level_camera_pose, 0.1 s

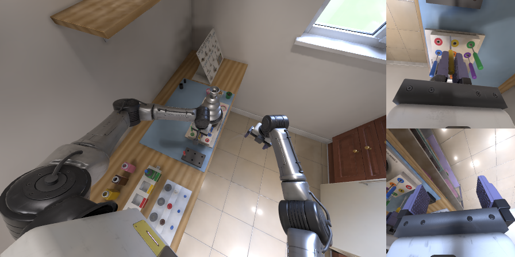R 335 632 266, 0 100 0, 77 0 -64, 94. L 46 678 327, 2 100 -1, -87 2 50, 12. Base. Camera 1663, 0 88 47, 100 0 0
R584658316500600500577500436094 L512669332502600499413502550012 B500500500

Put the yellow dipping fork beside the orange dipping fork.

L511670340503600499409503542000
